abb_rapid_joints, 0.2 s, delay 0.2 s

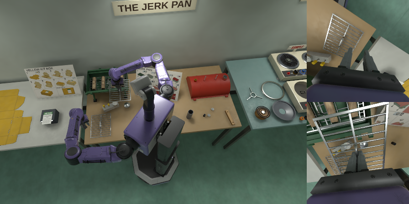R joints 97 50 81 107 -55 -103 -41, 488 -193 254, 0 0 -100, -78 -63 0, 7. L joints 97 43 69 92 -59 -88 42, 539 206 189, 0 1 -100, 53 85 1, 35. Torso joints 794. Base. Camera -227 387 1591, 26 -41 -88, -84 -54 0
T_ROB_R: MoveAbsJ [97.0,50.5,80.7,106.6,-54.5,-102.8,-41.3], vmax, fine, tool0;
T_ROB_R: g_MoveTo 7.4;
T_ROB_L: MoveAbsJ [97.3,42.9,69.0,92.4,-59.5,-88.4,41.8], vmax, fine, tool0;
T_ROB_L: g_MoveTo 34.8;
Set_torso [793.8];
Set_base [0.0,0.0,0.0];

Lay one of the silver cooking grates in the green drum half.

T_ROB_R: MoveAbsJ [95.0,46.9,83.5,82.4,-52.7,-106.2,-59.9], vmax, fine, tool0;
T_ROB_R: g_MoveTo 0.0;
T_ROB_L: MoveAbsJ [88.9,30.3,70.3,88.5,-66.7,-82.8,33.9], vmax, fine, tool0;
Set_torso [796.0];
